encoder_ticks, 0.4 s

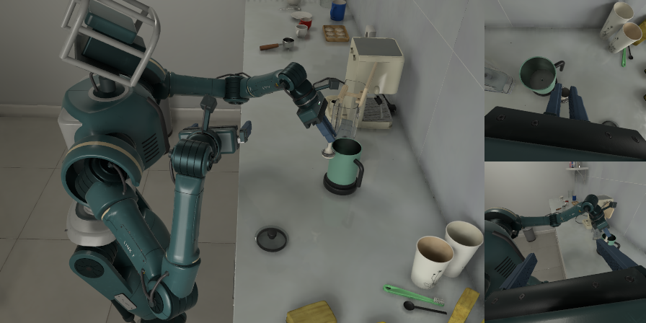R joints 54 47 8 123 -59 89 -13, 322 -181 414, 19 93 -31, 97 -15 17, 110. L joints 75 17 -49 85 -133 93 32, 620 63 227, 58 -18 -80, -30 -95 0, 14. Torso joints 426. Base. Camera 375 -1028 986, -1 79 -62, 100 1 1
2665,2579,2137,3446,1375,3057,1899,110,2899,2238,1486,3015,529,3101,2410,14,426,0,0,2048

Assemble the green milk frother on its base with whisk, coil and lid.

2665,2579,2138,3446,1376,3058,1898,110,2942,2246,1499,2852,549,3027,2292,0,426,0,0,2048
